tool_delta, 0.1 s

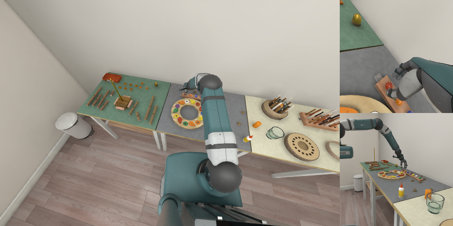R 145 820 741, 0 100 1, -3 -1 100, 36, tips 15 21 125, 23 72 126, 6 73 125. Base. Camera 873, 0 85 53, 100 0 0

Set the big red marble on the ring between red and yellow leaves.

R500500513500500500490t500504500i500494500m500496500 B500500500
